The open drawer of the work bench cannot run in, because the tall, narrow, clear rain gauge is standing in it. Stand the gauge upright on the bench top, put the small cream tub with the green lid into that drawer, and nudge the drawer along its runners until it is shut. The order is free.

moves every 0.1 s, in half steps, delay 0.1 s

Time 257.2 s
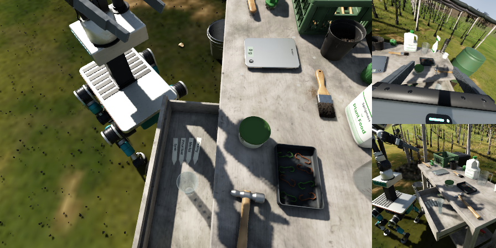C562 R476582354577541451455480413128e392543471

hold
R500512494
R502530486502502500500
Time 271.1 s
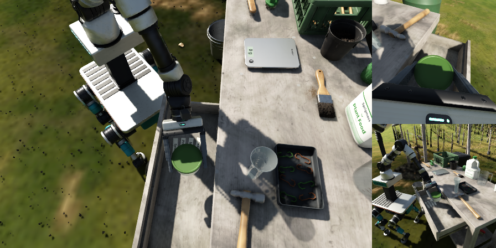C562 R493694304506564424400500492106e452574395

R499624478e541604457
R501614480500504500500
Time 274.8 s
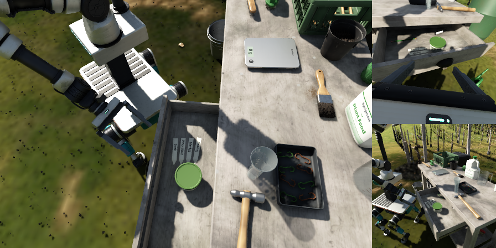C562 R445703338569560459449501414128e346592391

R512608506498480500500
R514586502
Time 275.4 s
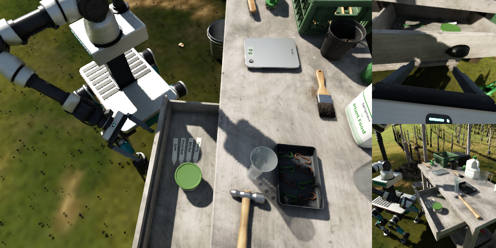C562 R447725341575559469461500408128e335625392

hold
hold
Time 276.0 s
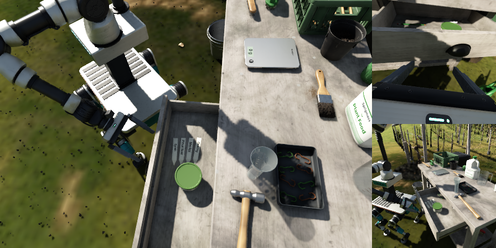C562 R447726341575559469462500408128e334626393

hold
R518500496500500500460
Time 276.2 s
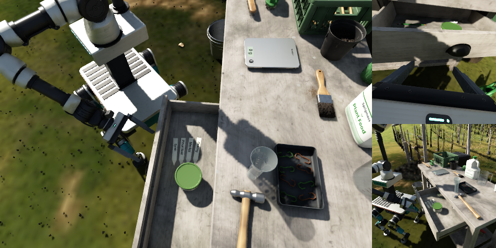C562 R447726341575559469462500408128e334627393

R538500495500500500460
R554500491500500500460
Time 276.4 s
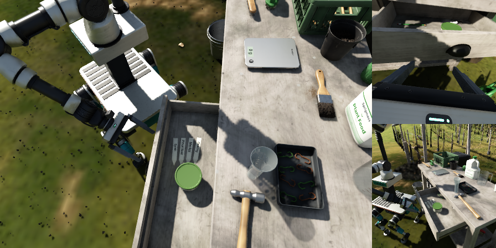C562 R448726340575559469462500407115e335627392

R560500492500500500460
R558500491500502500460
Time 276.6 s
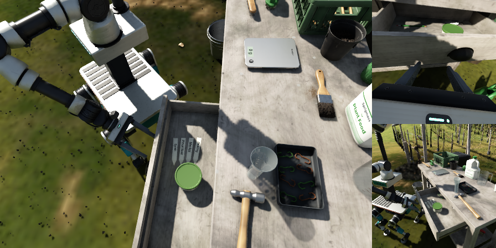C562 R453726340575559469462500407076e340623386

R556498491500502500460
R564500486500502500460
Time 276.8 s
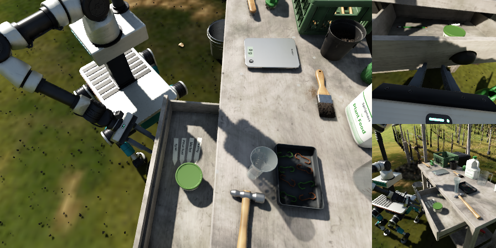C562 R457726340575559470462500407037e346620381

R578500482498502500474e600474436
R599502478
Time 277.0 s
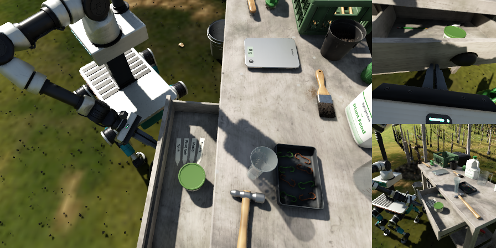C562 R462726340575559470462501407000e351618377

R615502477
R621502477
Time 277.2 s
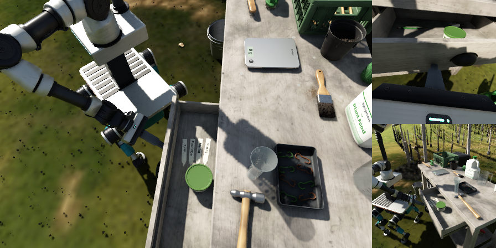C562 R470726338575559469462500407000e360616372

R623502477
R623500479
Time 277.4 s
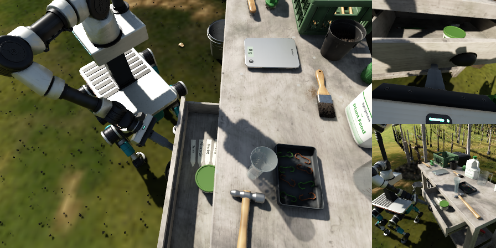C562 R479726337575559469462500408000e370615367

R625500479e627496467
R625500479
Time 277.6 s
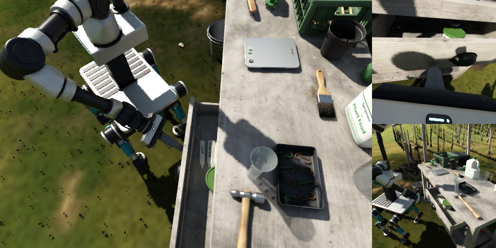C562 R489726335575559469462500408000e380615363

R625500479
R623498479
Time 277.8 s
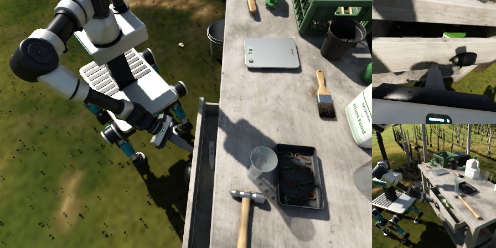C562 R499726334574559469462500408000e390614361

R623498479
R619498481
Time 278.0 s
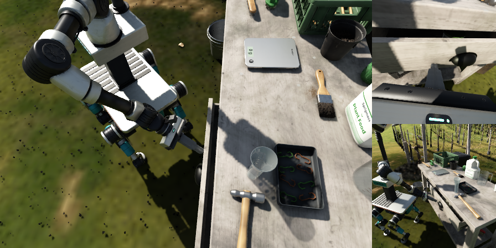C562 R509726333574559469462500408000e400614360

R613498481500502498500
R594498484
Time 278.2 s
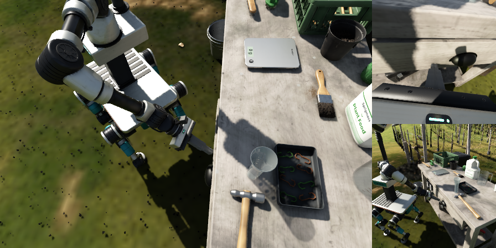C562 R518726331574559469462500408000e408615360

R574498486e562510506
R552498489e544508505
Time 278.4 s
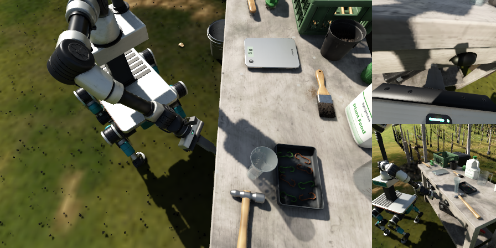C562 R526726330574559469461500408000e416616360

R536498491e532504505
R522498495e516504502
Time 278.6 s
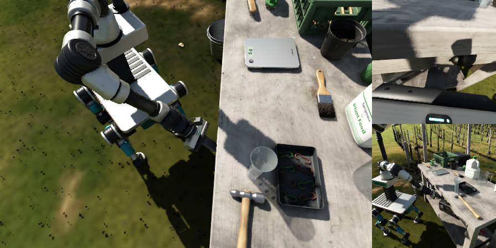C562 R530726329574559468461500408000e420616360

hold
hold
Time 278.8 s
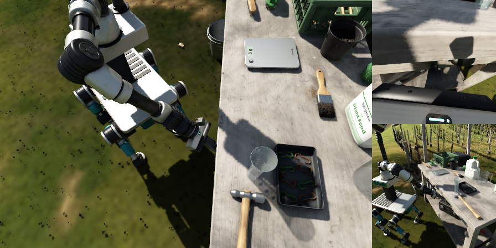C562 R531726329574559468461500408000e422617361

hold
hold
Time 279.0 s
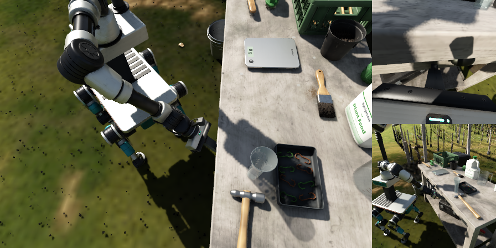C562 R531726329574559468461500408000e422617361

R490496504
R474490509
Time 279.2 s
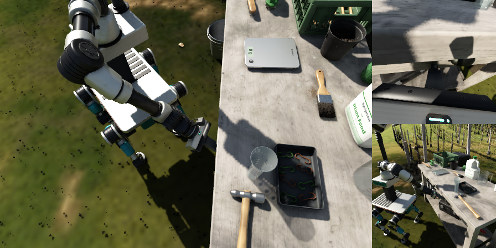C562 R531726329574559468461500408000e422617361

R442484517
R417478524
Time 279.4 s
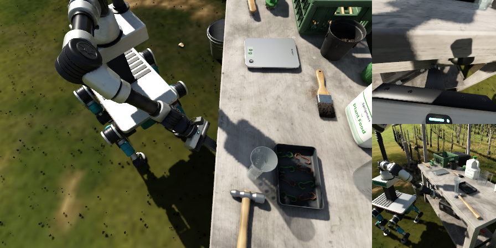C562 R529725330574559468461500408000e421616361

R399474527
R393470529e408454506
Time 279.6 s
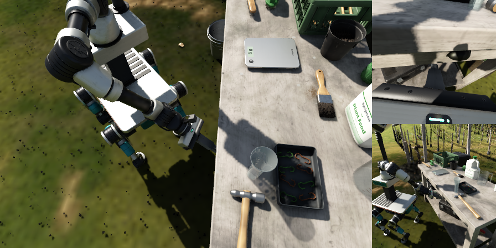C562 R522723332574559468461500408000e416614360

R399472527
R409476526
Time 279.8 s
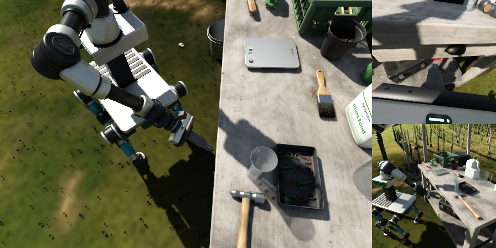C562 R513720334574559468461500408000e408610360

R429482520
R450486515
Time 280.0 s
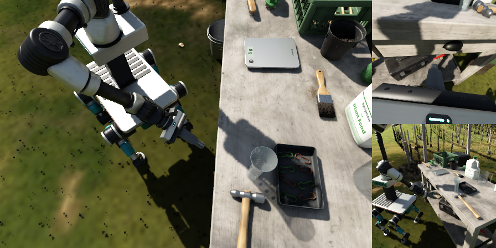C562 R506718336575559468461500408000e401607361

R472492507
hold
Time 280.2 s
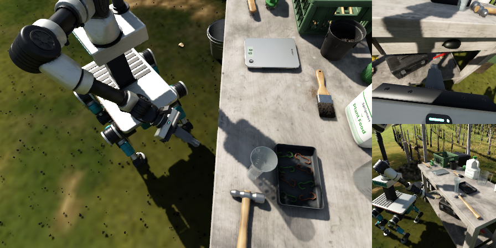C562 R502717338575559468461500408000e396605362

R496500502
hold
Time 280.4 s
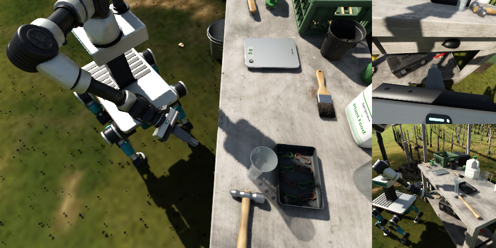C562 R501717338575559468461500408000e395605362

hold
R500500500
R500500500500500500540
R500500500500500500540
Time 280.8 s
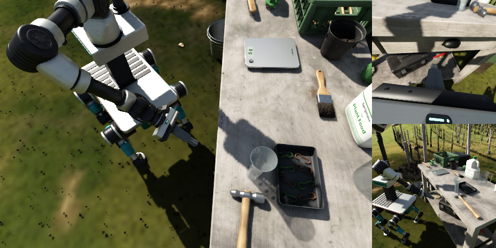C562 R501717338575559468461500408000e395605362

R500500500500500500540
R500500500500500500540
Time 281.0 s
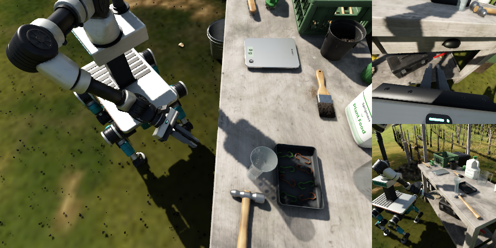C562 R501717338575559468461500408023e395605362

R500500500500500500540
R500500500500500500540
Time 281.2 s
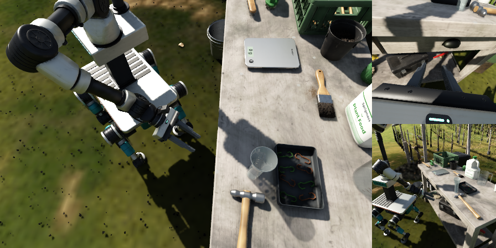C562 R501717338575559468461500408063e395605362

R500500500500500500540
R500500500500500500526
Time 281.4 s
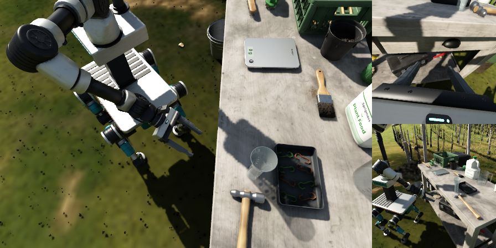C562 R501717338575559468461500408102e395605362

hold
hold
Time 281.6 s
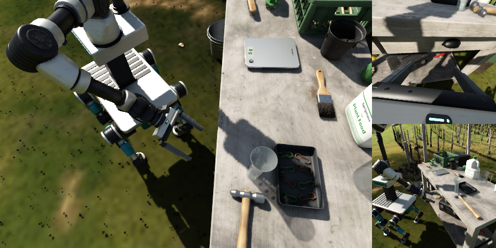C562 R501717338575559468461500408128e395605362

hold
hold
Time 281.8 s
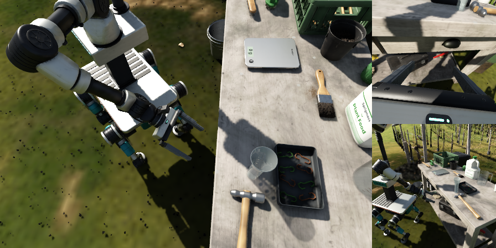C562 R501717338575559468461500408128e395605362

hold
hold
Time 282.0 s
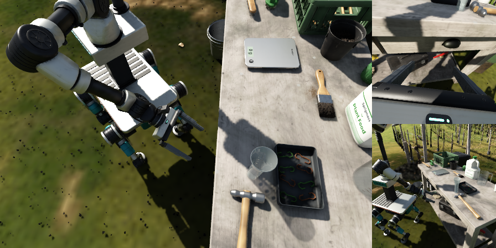C562 R501717338575559468461500408128e395605362

hold
hold
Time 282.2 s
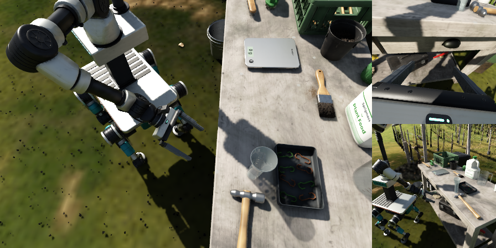C562 R501717338575559468461500408128e395605362

hold
hold
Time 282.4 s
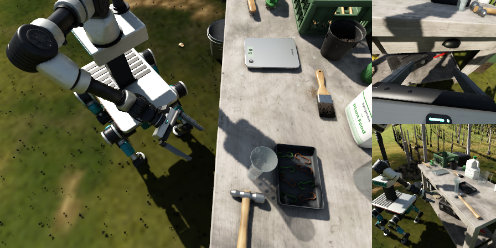C562 R501717338575559468461500408128e395605362

done
